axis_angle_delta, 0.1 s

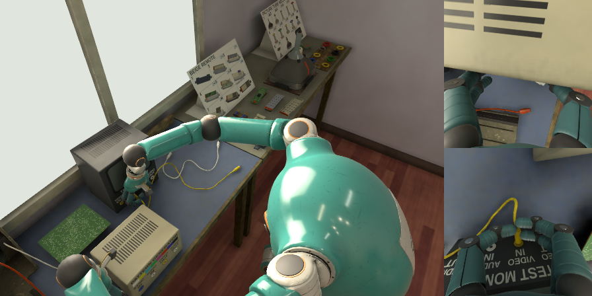R 634 -53 34, 14 3 -99, 48 87 10, 0, tips 0 -10 130, 12 4 130, -12 10 131. L 589 257 58, 4 -25 -97, -93 34 -13, 90, tips 0 54 145, 12 -53 147, -12 -53 147. Base. Camera 195 535 967, 15 -69 -71, -98 -21 0

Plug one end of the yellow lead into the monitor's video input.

right position: 0.8 -0.5 0.0; rotation: -0.22 -0.76 -0.61 0.3; gripper: 0.0; thumb: 0.0 1.5 -1.0; index: 0.0 -1.0 -0.6; middle: 0.0 -1.3 -0.7
left position: 0.1 0.0 0.0; thumb: 0.0 0.0 0.0; index: 0.0 0.0 -0.1; middle: 0.0 0.0 0.0
base: 0.0 0.0 0.0
